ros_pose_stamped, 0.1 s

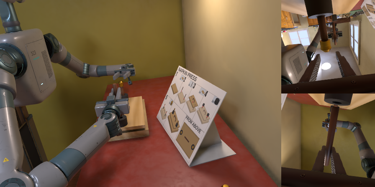R 432 -34 230, 5 99 11, -100 5 1, 16. L 429 246 211, -17 -98 11, 98 -17 0, 50. Base. Camera 557 -965 565, -2 93 -36, 99 -3 -14
right_pose: {position: {x: 0.4320, y: -0.0345, z: 0.2297}, orientation: {x: -0.459, y: 0.485, z: 0.515, w: 0.538}}
right_gripper: {position: 0.0165}
left_pose: {position: {x: 0.4286, y: 0.2455, z: 0.2109}, orientation: {x: 0.512, y: 0.430, z: -0.571, w: 0.477}}
left_gripper: {position: 0.0496}
base: {forward: 0.0000, left: 0.0000, turn_left: 0.000}

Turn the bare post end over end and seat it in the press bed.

right_pose: {position: {x: 0.4322, y: -0.0337, z: 0.2359}, orientation: {x: -0.458, y: 0.485, z: 0.515, w: 0.539}}
right_gripper: {position: 0.0002}
left_pose: {position: {x: 0.4284, y: 0.2454, z: 0.2160}, orientation: {x: 0.511, y: 0.430, z: -0.571, w: 0.477}}
base: {forward: 0.0001, left: -0.0001, turn_left: 0.000}
